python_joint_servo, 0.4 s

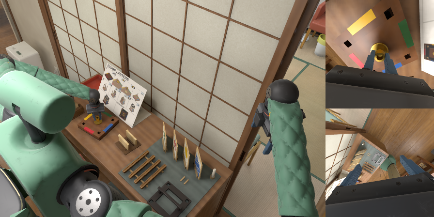R joints 111 74 -82 111 -74 113 -97, 618 -479 681, 0 0 -100, -67 -75 0, 110. L joints 64 79 -101 114 68 -60 98, 541 507 74, 0 0 -100, 82 -57 0, 27. Torso joints 848. Camera -52 -600 1392, 53 46 -71, 69 -73 4
right.servo_j([1.931, 1.291, -1.439, 1.942, -1.288, 1.969, -1.698])
right.gripper.move(0.110)
left.servo_j([1.114, 1.371, -1.756, 1.994, 1.179, -1.043, 1.702])
left.gripper.move(0.027)
torso.move(0.848)

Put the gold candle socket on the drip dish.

left.servo_j([1.112, 1.369, -1.758, 1.992, 1.178, -1.040, 1.511])
left.gripper.move(0.000)
